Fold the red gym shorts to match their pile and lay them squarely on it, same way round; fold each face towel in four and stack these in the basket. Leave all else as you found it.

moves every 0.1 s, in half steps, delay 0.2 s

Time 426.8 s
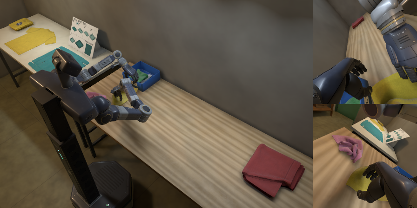C544 R405856641498600499431500572046t515516625i521578626m504578625r487578622l473580609e462815557 L432840670500600500417500556046t515484624i521423625m504422625r487422622l473420610e347811656

R488506501503492499500
L499500497
hold
R499498497
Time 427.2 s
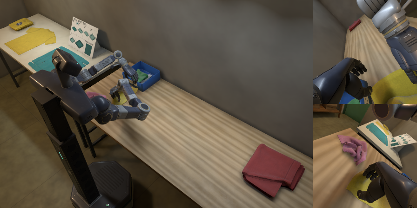C544 R402859642500600500426500567046t515516625i521578626m504578625r487578622l473580609e461814559 L431840670501600500420501560046t515484624i521423625m504422625r487422622l473420610e347811656

hold
hold
R498508499
R497520501
R497528503
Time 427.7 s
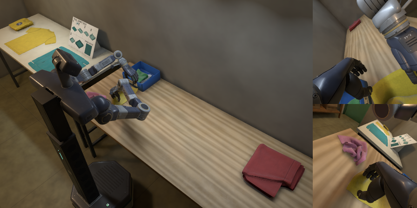C544 R402860642500600500426500567046t515516625i521578626m504578625r487578622l473580609e460815559 L431841670501600500420501560046t515484624i521423625m504422625r487422622l473420610e347811656

R494530504
R494532504
R497532503
R497528503
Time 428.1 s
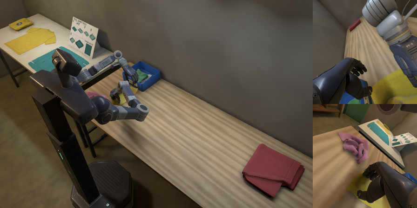C544 R401866643500600500426500567046t515516625i521578626m504578625r487578622l473580609e458817560 L431841670501600500420501560046t515484624i521423625m504422625r487422622l473420610e347811656

R497520503
R498510499
hold
hold
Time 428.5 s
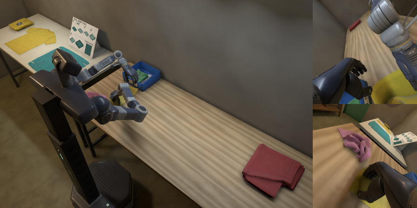C544 R400871644500600500426500567046t515516625i521577625m504577625r487578622l473580609e456819560 L431840670501600500420501560046t515484624i521423625m504422625r487422622l473420610e347811656

Rt500500499
hold
Ri500501500
Rt500505500i500496500m500496500r500495500l500494500
Ri500495500m500495500
R499504497r500494500l500494500
Rt500504500i500495500m500495500r500494500l500494500
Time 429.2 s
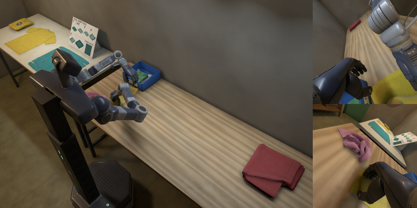C544 R400871644500600501426499567044t515517624i521576625m504576625r487575622l472577609e456819560 L431841670501600500420501560046t515484624i521423625m504422625r487422622l473420610e347811656

R502504496t500504500i500495500m500495500r500494500l500494500
Ri500495500r500494500l500495500
Rt500504500i500494500m500495500r500494500l500495500
Rt500504500i500494500m500495500r500494500l500495500
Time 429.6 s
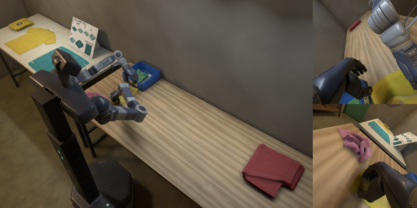C544 R400871644500600501426499567034t515521624i521571626m504570625r487568622l472570609e456819560 L431840670501600500420501560046t515484624i521423625m504422625r487422622l473420610e347811656

Rt500504500i500494500r500494500l500495500
Rt500505500i500494500m500495500r500494499l500496500
Rt500505500i500494500m500496500r500494499l500496500
Rt500505500i500493499m500495500r500494500l500496500
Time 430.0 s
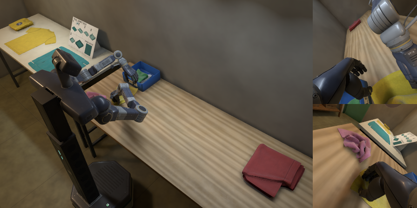C544 R400871644500600501426499567026t515524624i521565626m504565625r487561622l472564609e456819560 L431841670501600500420501560046t515484624i521423625m504422625r487422622l473420610e347811656

Rt500505500i500493499m500495500r500495500l500496500
Rt500506500i500493499m500495500r500495500l500496500
Rt500506500m500495500r500495500l500496500
Rt500507500i500495500m500495500r500495500l500495500
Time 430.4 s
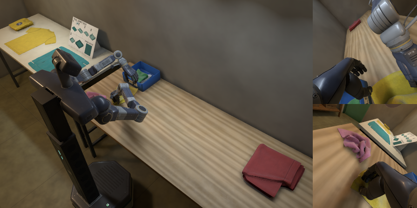C544 R400871644500600501426499567016t515528625i521559626m504559625r487554622l472559609e456819560 L431841670501600500420501560046t515484624i521423625m504422625r487422622l473420610e347811656

Rt500507499i500495500m500495500r500495500l501495500
Rt500508499i500495500m500495500l501495500
Rt500504499i500493499m500494500l500495500
Ri500497499m500494499l500496500
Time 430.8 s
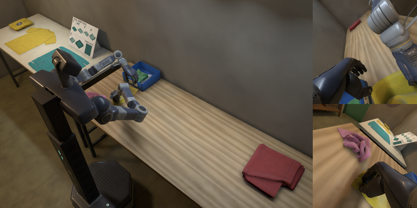C544 R400871644500600501426500567007t515532625i521554626m504554626r487547622l472553609e456819560 L431840670501600500420501560046t515484624i521423625m504422625r487422622l473420610e347811656

Ri500498499m500493499
Rt501517496i499491497m501496498
Rt502529490i499486494m501494496
Rt504538483i498481491m501492494
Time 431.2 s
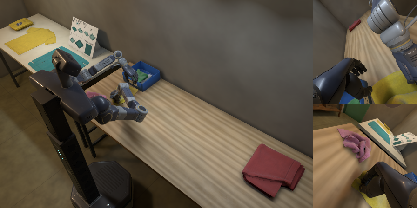C544 R400871645500600501426499567004t515531625i521551626m504550626r487547622l472549609e456819560 L431841670501600500420501560046t515484624i521423625m504422625r487422622l473420610e347811656

hold
Rt503535484
R500506496i497480491m501490495
hold
hold
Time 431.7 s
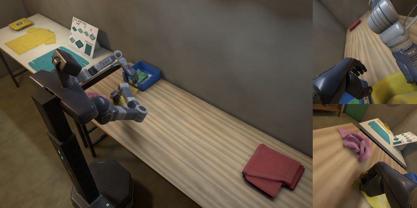C544 R400871644500600501426500567003t515534625i521552626m504552626r487547622l472549609e456819560 L431840670501600500420501560046t515484624i521423625m504422625r487422622l473420610e347811656

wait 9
R501498494 L500500496
R500490489e509492500 L499502493
R502488486 L500504491
R503486484500498500500 L499504488500498500500
R501490478t504535484 L499506487
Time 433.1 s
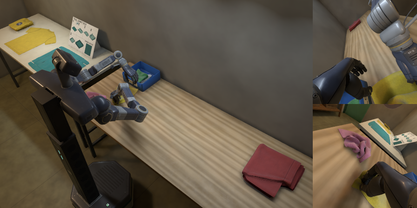C544 R400870643500600500426500567003t515535625i521552626m504552626r487547622l472549609e458818559 L431841670501600500420501560046t515484624i521423625m504422625r487422622l473420610e347812655

R501496474500496500500 L499506487502498501500
R499498469500494500500 L499506487
R500498465500494500500 L499508487500496500500
R499498462498496499500 L500508485
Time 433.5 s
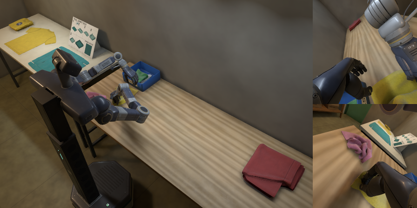C544 R401868639500600500424500565003t515535625i521553626m504552626r487547622l472549609e460819555 L431842667500600500419500559046t515484624i521423625m504422625r487422622l473420610e346814655

R497498462498496499500 L500506485500498500500
R497498462500496500500 L501506487500498500500
R498500464500496500500 L500506489500498500500
R497500468500496500500 L500504491
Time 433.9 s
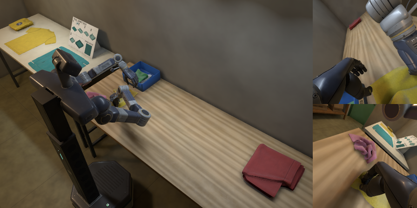C544 R400868631500600500422500562003t515535625i521553626m504552626r487547622l472549609e462821549 L432844665500600500418500557046t515484624i521423625m504422625r487422622l473420610e345816653

R497500472 L499502493500498500500
R498498484
hold
hold
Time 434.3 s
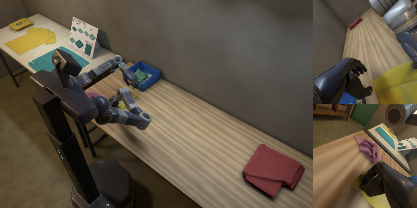C544 R400868624500600500420500561003t515535625i521553626m504552626r487547622l472549609e463823545 L432845663500600500417500556046t515484624i521423625m504422625r487422622l473420610e344817653

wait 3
R501500498
hold
hold
R499500497
hold
L499500497t500497500i500503500m500504500r500503500l500502500
L499508497500494500500t501494500i500502500m500502500l500504500
